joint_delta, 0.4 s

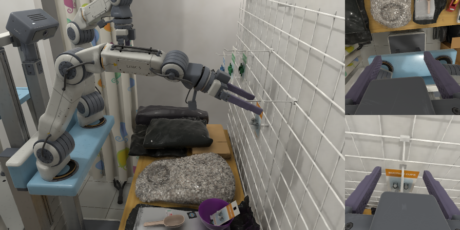R joints 9 19 75 22 23 -24, 926 -250 615, 90 1 -43, 1 -100 0, 80. L joints -33 -4 72 0 112 33, 506 41 633, 0 0 -100, 0 -100 0, 80. Torso joints 692. Camera 738 -932 918, -5 89 -45, 100 6 0

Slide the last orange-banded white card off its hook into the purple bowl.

R495544438479513524500 L501500500500500500500
